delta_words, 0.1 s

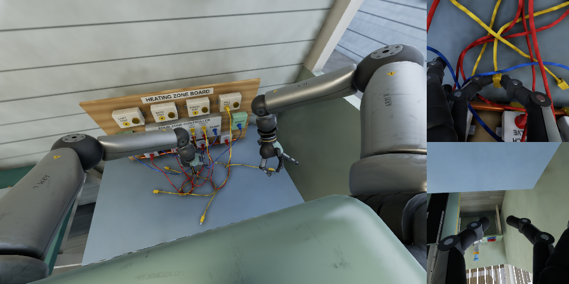R 268 588 274, 27 81 -52, 93 -8 36, 25, tips 0 -22 145, 23 102 129, 0 21 146, -23 103 129. L -123 724 377, -5 97 24, -96 2 -28, 6, tips 0 11 144, 23 -81 144, 0 -13 146, -23 -81 143. Base. Camera 775, 0 80 60, 100 0 0

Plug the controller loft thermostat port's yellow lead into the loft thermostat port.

R right 0 close 1t500500500i500500500m500500500r500500500 L left 7 up 32 near 25 tipnear 6 cw 4 tipright 1 close 6t500464474i500502501m500552454r500504502 B500500500
